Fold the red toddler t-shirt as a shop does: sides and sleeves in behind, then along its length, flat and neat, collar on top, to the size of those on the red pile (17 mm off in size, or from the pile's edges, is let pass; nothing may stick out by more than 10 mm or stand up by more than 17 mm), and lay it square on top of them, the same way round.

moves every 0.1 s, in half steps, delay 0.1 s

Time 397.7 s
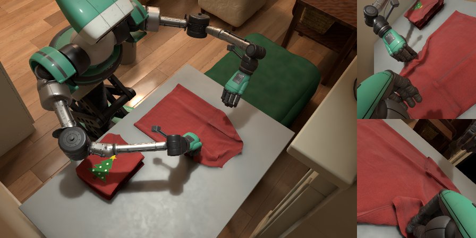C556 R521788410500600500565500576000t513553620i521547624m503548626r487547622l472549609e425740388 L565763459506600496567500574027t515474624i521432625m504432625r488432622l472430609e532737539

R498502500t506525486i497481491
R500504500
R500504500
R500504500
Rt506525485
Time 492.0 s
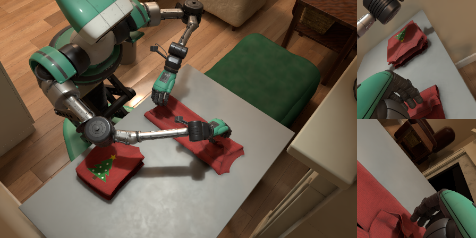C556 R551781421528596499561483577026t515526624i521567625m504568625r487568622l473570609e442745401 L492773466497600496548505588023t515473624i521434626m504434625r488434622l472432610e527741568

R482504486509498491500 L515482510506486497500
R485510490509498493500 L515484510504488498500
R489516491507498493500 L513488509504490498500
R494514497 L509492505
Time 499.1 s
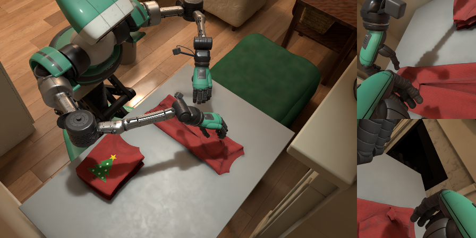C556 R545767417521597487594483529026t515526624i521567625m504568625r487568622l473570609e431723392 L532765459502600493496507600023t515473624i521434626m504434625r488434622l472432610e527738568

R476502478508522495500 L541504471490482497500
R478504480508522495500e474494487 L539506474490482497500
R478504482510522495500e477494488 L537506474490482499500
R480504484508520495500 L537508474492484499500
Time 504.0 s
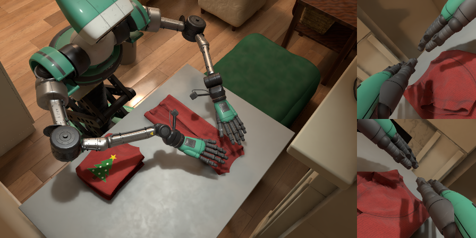C556 R536789403531595493592468478030t555604574i527643597m505654602r482645597l460623585e419736386 L560789432514595471460532586030t556396575i527356597m504347602r483355597l460378585e529752551

R500532500 L500532500
R500528500 L500530500
R500524500 L500526500
R498518500 L498520500
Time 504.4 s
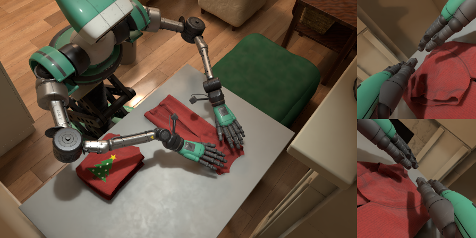C556 R536796404531595493592468478030t555604574i527643597m505654602r482645597l460623585e419740386 L560796432513595471460532586030t556396575i527356597m504347602r483355597l460378585e528754551

L498510500
R500502500
L500498500
hold
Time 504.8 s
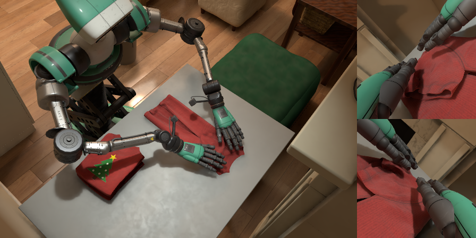C556 R536798403532595493592468478030t555604574i527643597m505654602r482645597l460623585e419741386 L560798432514595471460532586030t556396575i527356597m504347602r483355597l460378585e528755551

hold
hold
L500498500
hold
L500498500
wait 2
R498502500 L500500500
R498506500 L500504500
R500508500 L500508500
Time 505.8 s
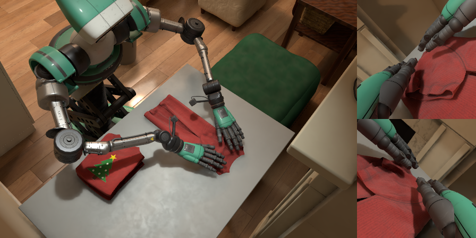C556 R536798404532595493592468478030t555604574i527643597m505654602r482645597l460623585e419741386 L560798432514595471460532586030t556396575i527356597m504347602r483355597l460378585e528755551

R500510500 L500510500
R500510500 L500510500
R500510500 L498510500
R500508502 L498510500
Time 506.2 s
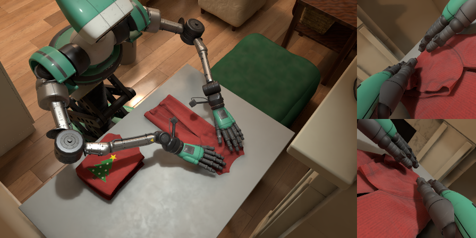C556 R536800403532595493592468478030t555604574i527643597m505654602r482645597l460623585e419742386 L560800432514595471460532586030t556396575i527356597m504347602r483355597l460378585e527756550

R500510502 L500510502
R500510500 L500510502
R500510500 L500508500
R500510500 L500508500
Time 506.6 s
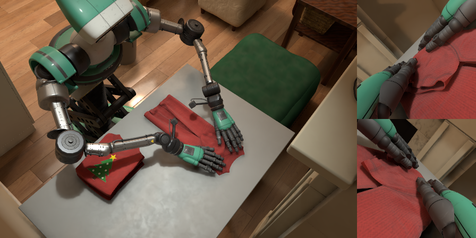C556 R536803404531595493592468478030t555604574i527643597m505654602r482645597l460623585e420744387 L560802432514595471460532586030t556396575i527356597m504347602r483355597l460378585e527757550

R498510500 L500508500
R498510500 L500510500
R500510500 L500508500
R500508500 L500506500
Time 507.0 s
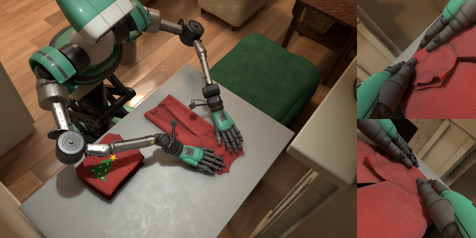C556 R536804404532594493592467478030t555604574i527644596m505654601r482646597l460623585e420745387 L560804432514595471460532586030t556396575i527356597m504347602r483355597l460378585e527758550

L500504500
Rm500499502
Ri499499502m500498502
Rr500498502
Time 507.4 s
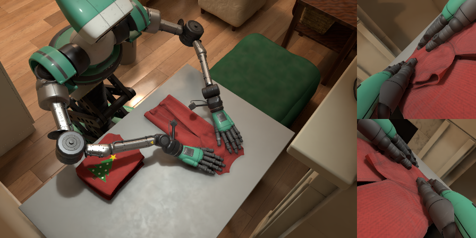C556 R536805404532594493592467478031t555604574i527644596m505655601r482646596l460623585e420745387 L560804432514595471460532586030t556396575i527356597m504347602r483355597l460378585e527758550

Li500500499
hold
Rm499498502
R498504500500502502500
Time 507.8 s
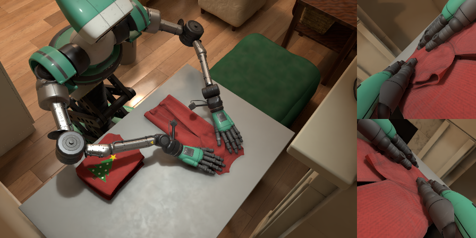C556 R536804403533594492592467478030t555604574i527644596m504654601r482645597l460623585e420745387 L560804432514595471460532586030t556396575i527356596m504347602r483355597l460378585e527758550

Ri500498502m500498503 Li500500501
Rm500498503r500498502
R500500500 L500494500
R500488500 L500482500
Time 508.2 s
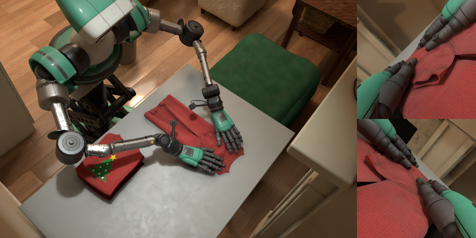C556 R536804404533594492592466478030t555604574i527643597m504653602r482644597l460623585e420746387 L560804432514595471460532586030t556396575i527356596m504347602r483355597l460378585e527758550

R498476500 L500470500
R498466500r500500501 L500464500
R500466500i500501499m500501499r500501499 L498466500
R500470500m500501498r500501499 L498470500
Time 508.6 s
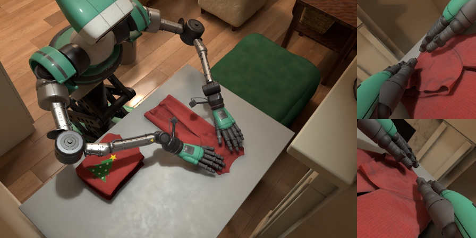C556 R536798404532594492592467477029t555604574i527643598m504652603r482644598l460623585e419743386 L560797432514595471460532586030t556396575i527356597m504347602r483355597l460378585e528756551

R496476502m500501498 L496476502
R489480509 L491480509
R480482516 L480484518
R471482527e483490492 L467484528
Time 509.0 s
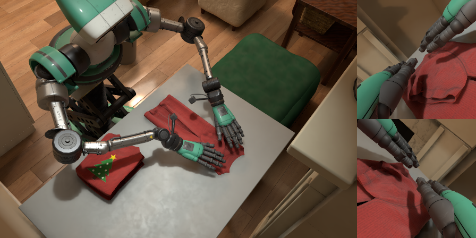C556 R534795405532595492592467477029t555604574i527643597m504653602r482645598l460623585e417741385 L558794434514595471460532586030t556396575i527356597m504347602r483355597l460378585e528754553

R461484534e479490490 L459486535
R456488539 L456490539
R456492537 L456492537500502500500
R463492532 L461492532
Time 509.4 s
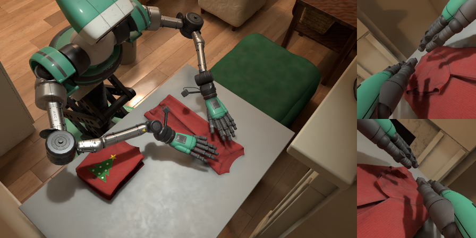C556 R525792413532594492592467477029t555604574i527643597m504653602r482645598l460623585e412740384 L548791442514595470461533586030t556396575i527356597m504347602r483355597l460378585e526754562

R473494525500500502500 L471496525500500500500
R484498516 L483498514
R491506507 L491506507500500500500
R496516502 L498516502
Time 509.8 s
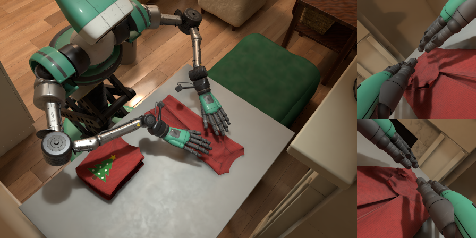C556 R522792416531595492592468477029t555604574i527643597m504653602r482645598l460623585e411740383 L545791445514594470461533586030t556396575i527356597m504347602r483355597l460378585e525753565

R498526500 L498526500e498502500
R500532500 L500532500
R500528502 L500528500
R500516500
